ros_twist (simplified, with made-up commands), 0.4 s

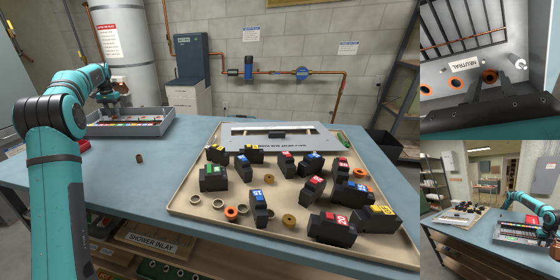R 600 749 914, 0 1 -100, -54 84 1, 38. Base. Camera 191 -280 1268, 66 57 -49, 63 -78 -6

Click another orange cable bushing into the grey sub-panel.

twist: {linear: {x: 0.002, y: -0.001, z: 0.065}, angular: {x: 0.00, y: 0.00, z: 0.00}}
gripper: {position: 0.038}
cmd_vel: {linear: {x: 0.000, y: 0.000}, angular: {z: 0.000}}
